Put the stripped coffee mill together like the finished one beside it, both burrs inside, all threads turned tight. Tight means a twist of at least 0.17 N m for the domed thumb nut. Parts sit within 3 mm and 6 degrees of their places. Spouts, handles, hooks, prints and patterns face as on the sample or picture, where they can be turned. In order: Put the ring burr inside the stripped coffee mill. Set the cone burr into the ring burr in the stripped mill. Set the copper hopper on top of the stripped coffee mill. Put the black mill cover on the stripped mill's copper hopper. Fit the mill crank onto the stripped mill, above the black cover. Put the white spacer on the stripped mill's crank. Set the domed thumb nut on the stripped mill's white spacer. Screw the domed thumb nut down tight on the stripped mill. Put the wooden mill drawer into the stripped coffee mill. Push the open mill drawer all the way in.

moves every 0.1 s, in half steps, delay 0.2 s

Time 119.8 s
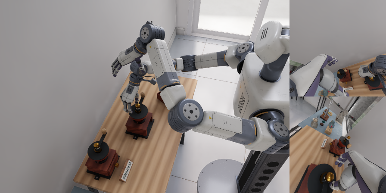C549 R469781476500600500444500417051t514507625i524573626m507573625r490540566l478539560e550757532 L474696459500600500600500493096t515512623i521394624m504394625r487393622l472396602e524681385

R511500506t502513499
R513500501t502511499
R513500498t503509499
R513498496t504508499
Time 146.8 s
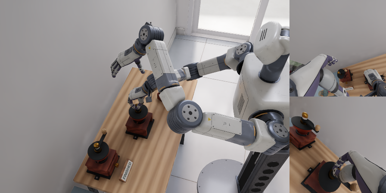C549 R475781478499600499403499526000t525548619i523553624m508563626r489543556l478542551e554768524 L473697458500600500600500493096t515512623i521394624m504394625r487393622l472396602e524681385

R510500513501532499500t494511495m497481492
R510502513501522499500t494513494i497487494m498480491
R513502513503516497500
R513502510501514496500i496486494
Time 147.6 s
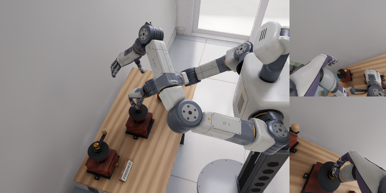C549 R474781479499600499417499556000t527548619i524553625m508562626r489543556l478542551e551768517 L473697459500600500600500493096t515512623i521394624m504394625r487393622l472396602e524681385

hold
hold
R506496503500500500500
hold
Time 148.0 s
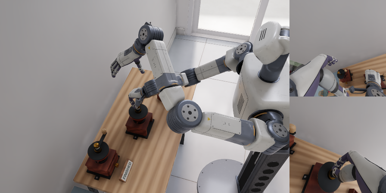C549 R474781479498600500420499560000t527548619i524553625m508562626r489543556l478542551e551768516 L473697459500600500600500493096t515512623i521394624m504394625r487393622l472396602e524681385

Rt493513494m498482492
Ri497486494
hold
R504498499500500500500
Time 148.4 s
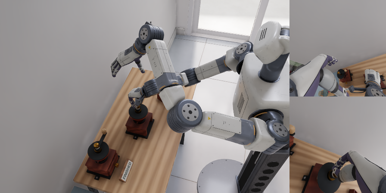C549 R473781479498600500420498560000t527548619i523554625m508559626r489543556l478542551e550768516 L473697459500600500600500493096t515512623i521394624m504394625r487393622l472396602e524681385

Rm497483492
hold
Rt493512493i496485494
Rt496511493i497486494
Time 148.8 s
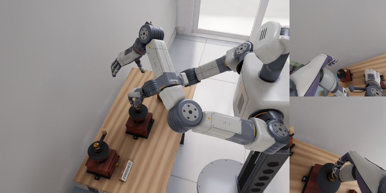C549 R473781479497600500420498560000t526548619i524555626m508557626r489543556l478542551e550768516 L473697459500600500600500493096t515512623i521394624m504394625r487393622l472396602e524681385

R508498497t494501498i499494498m498492495r500499502l500499501
Rt491483502i502512501m499505498r500499504l501498506
Rt490471504i501520501m498515499r501496507l501498505
Rt489468505i501518501m499517500r500498507
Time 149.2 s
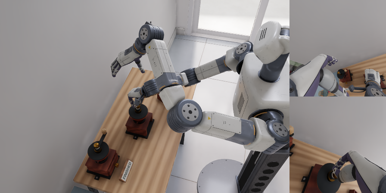C549 R473781480497600500420498561000t526548618i522555626m508557625r490543557l478541552e550768516 L473697459500600500600500493096t515512623i521394624m504394625r487393622l472396602e524681385

Rt488470505i500511500m499512501r500499505l500500502
Rt491482502m499504501r500501503l500500502
Rt498498501i500501499r500500502
Rt502505500l500500502
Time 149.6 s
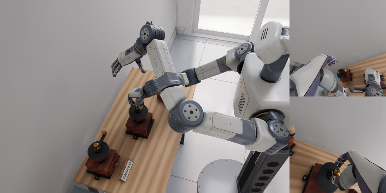C549 R474780479497600500420498560040t516518623i523574627m507573625r490540564l479539556e550768516 L474696459500600500600500493096t515512623i521394624m504394625r487393622l472396602e524681385

Rt503507501
R501498499500496500500i500499500
R507502501501476496500t500503500l501500501
R511508506500454494500
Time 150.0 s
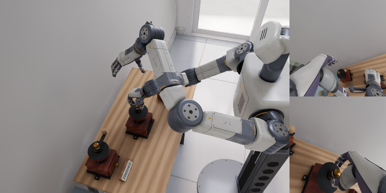C549 R474781479498600500420498560042t515517624i523575626m506573626r490540566l478539559e550768516 L474696459500600500600500493096t515512623i521394624m504394625r487393622l472396602e524681385

R510506507500434497500t500501500i500499499
R506502503500424500500
R501498501500420500500
R500500500500418500500
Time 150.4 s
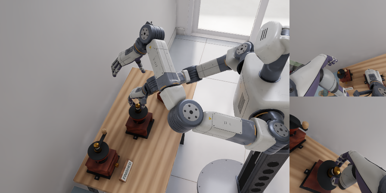C549 R476782480500600500404500527038t515520624i523573625m506573626r490540566l479539560e555768526 L474696459500600500600500493096t515512623i521394624m504394625r487393622l472396602e524681385

R499500499500418500500
R499500499497418500500
R499498501497418500500
R499498501497420500500
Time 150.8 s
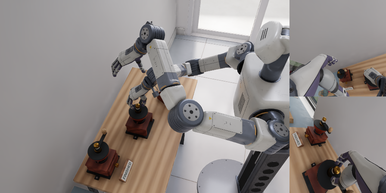C549 R476782479500600501405501469038t515520624i523573625m506573626r490540566l479539560e558765536 L474696459500600500600500493096t515512623i521394624m504394625r487393622l472396602e524681385

R499498501500428500500
R500500500500440500500
R500500500500464500500
hold
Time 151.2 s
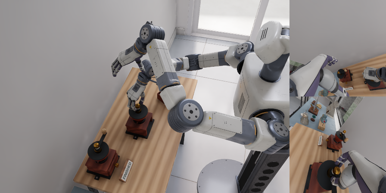C549 R476781480500600501435500424038t515520624i523573625m506573626r490540566l479539560e556760538 L474696459500600500600500493096t515512623i521394624m504394625r487393622l472396602e524681385

hold
hold
hold
Rt500505500i500496500m500495500
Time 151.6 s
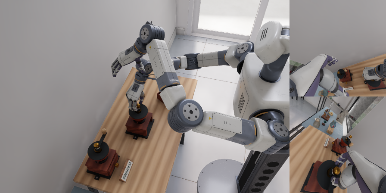C549 R476781480500600500443500418038t515520624i523573625m506573626r490540566l479539560e555759538 L474696459500600500600500493096t515512623i521394624m504394625r487393622l472396602e524681385

R500502500499500499500
Rm500494499
R500500500t500504500i500496500m500494499
Rt500504500m500495500
Rt500504500i500496500m500496500
